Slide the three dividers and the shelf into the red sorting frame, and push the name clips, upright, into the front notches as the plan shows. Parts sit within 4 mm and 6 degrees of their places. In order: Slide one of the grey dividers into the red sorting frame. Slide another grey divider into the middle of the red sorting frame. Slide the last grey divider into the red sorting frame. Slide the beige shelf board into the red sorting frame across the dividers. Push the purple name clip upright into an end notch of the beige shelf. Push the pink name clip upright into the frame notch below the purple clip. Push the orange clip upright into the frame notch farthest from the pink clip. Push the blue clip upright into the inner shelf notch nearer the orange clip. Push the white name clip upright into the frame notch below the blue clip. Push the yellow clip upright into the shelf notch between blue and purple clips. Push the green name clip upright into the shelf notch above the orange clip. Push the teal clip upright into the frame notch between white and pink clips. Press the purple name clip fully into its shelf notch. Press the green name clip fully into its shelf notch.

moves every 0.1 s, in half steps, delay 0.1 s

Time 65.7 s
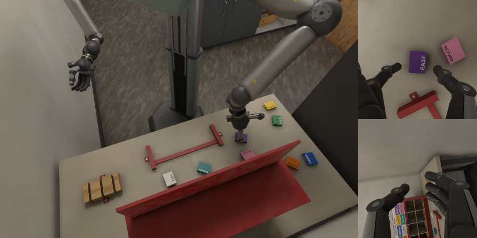C558 R370669409480517404503598517030t500476644i523523646m500523647r477523647e354602517 L570697354533594492478500402061t500540645i523397629m500462647r477398629e593573376

L505528502t500495500m500505500
L505536502
L505536502t500495500m500505500
L504534503t500495500m500505500
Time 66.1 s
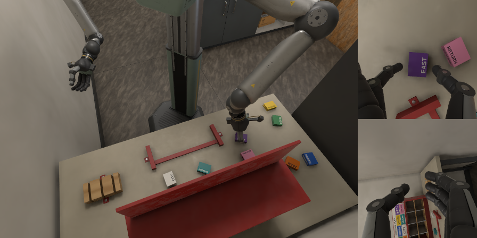C558 R370669409480517404503598517030t500476644i523523646m500523647r477523647e354602517 L571702354533594492478500402054t500537645i523397629m500465647r477398629e591575375

L499526503t500495500m500505500
L499514503t500495500m500505500
Lt500495500m500505500
Lt500495500m500505500
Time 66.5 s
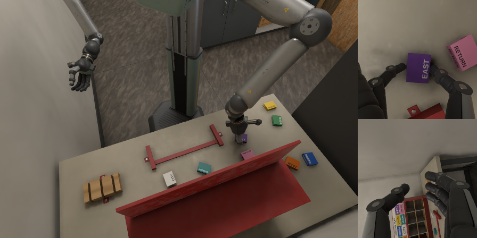C558 R370669408480517404503598517030t500476644i523523646m500523647r477523647e354602517 L571708354533594492478500402043t500532645i523397629m500471647r477398629e588578373

L501498502t500499500m500505500
Lt500498500i500501501m500505499r500500501
L501496502t500495499i500505504m500510497r500502502
L501478502t500491498i500506505m500513496r500506505
L500458504500502500500i500506505r500506505
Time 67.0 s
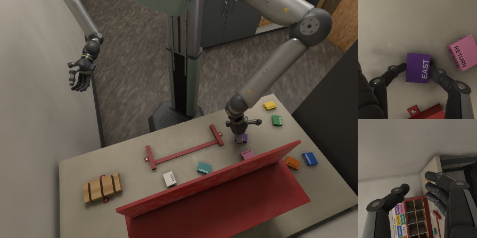C558 R370669409480517404503598517030t500476644i523523646m500523647r477523647e354602517 L572707354533594492478500402038t500530645i523400631m500475646r477399630e589577373

L495442523500512500500t500490498i500506505m500512497r500506505
L493442550501522502500i500506505r500506505
L489464579501538502500i500507505r500507505
L484494603500548500500i500507504r500507504
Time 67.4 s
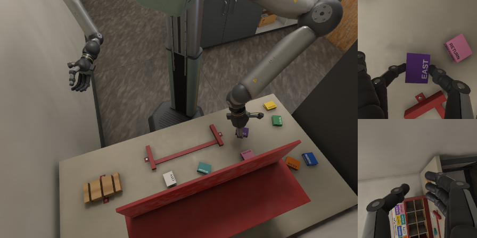C558 R370669408480517404503598517030t500476644i523523646m500523647r477523647e354602517 L571697359532594490470500405036t500529645i523406636m500475646r477405635e596572379

L483512605498548501500i500506504r500507504
L486522590498542501500i500507504r500507504
L494532551499526498500i500507504r500507504
L497536520i500504502r500507504e490526490
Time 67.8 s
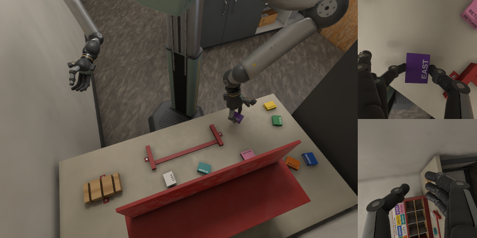C558 R370669409480517404503598517030t500476644i523523646m500523647r477523647e354602517 L568699379527594479439500421036t500528645i523413641m500475646r477413641e600572385

L499524503i500503501r500506503e496516493
hold
Li500503501r500503501
Li500503501
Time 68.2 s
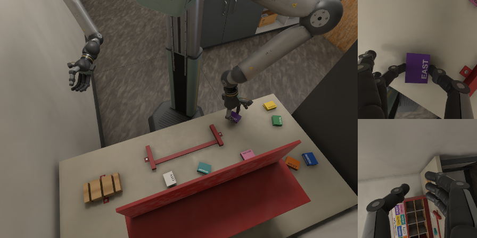C558 R369669408480517404503598517030t500476644i523523646m500523647r477523647e354602517 L567704381527594478436500423036t500528645i523419644m500475646r477421645e598575383

hold
hold
Li500494497r500494497
Li500494497
Li500494497r500494497
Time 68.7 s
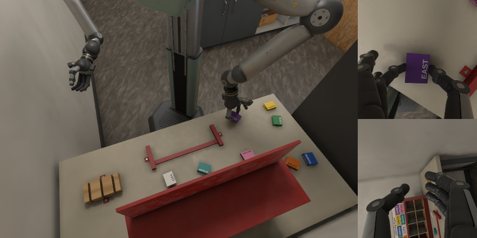C558 R370669409480517404503598517030t500476644i523523646m500523647r477523647e354602517 L567704381527594478436500423036t500528645i523421644m500475646r477422645e598575383

Li500494497r500494497
Li500494497r500494497
Li500494497r500494497
Li500495496r500494497
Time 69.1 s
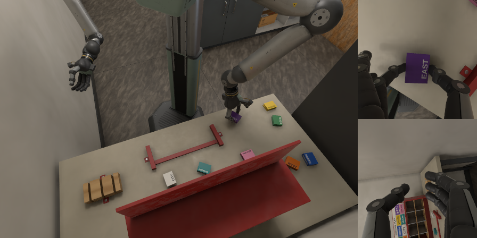C558 R370669409480517404503598517030t500476644i523523646m500523647r477523647e354602517 L567704381527594478436500423036t500528645i523412640m500475646r477413640e598575383

Li500495496r500495496
hold
hold
L499506503496500500500
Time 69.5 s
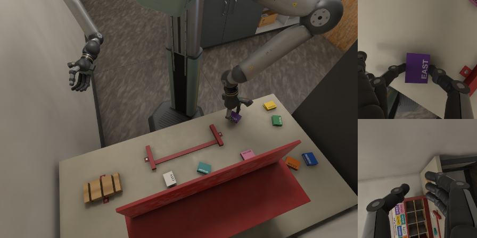C558 R370669409480517404503598517030t500476644i523523646m500523647r477523647e354602517 L567704381527594478436500423036t500528645i523407636m500475646r477410639e598575383

L498512501492500502500
L498514501491500500500
L499512503491500500500
L500508504494500501500
